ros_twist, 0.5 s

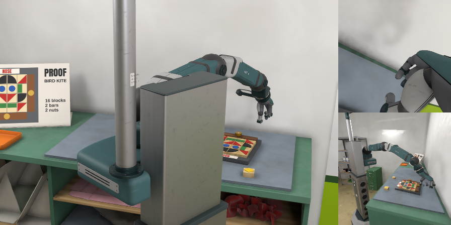R 173 -781 97, -2 -1 -100, 15 -99 1, 21, tips 16 22 107, 17 72 108, 6 43 74. Base. Camera -931 888 821, 67 -66 -33, -70 -71 2

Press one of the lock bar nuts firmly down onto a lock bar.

twist: {linear: {x: 0.034, y: 0.059, z: -0.020}, angular: {x: 0.01, y: -0.05, z: -0.02}}
gripper: {position: 0.021}
thumb: {thumb_x: 0.000, thumb_y: 0.000, thumb_z: 0.000}
index: {index_x: 0.000, index_y: 0.000, index_z: 0.000}
middle: {middle_x: 0.000, middle_y: 0.000, middle_z: 0.000}
cmd_vel: {linear: {x: -0.001, y: 0.000}, angular: {z: -0.003}}
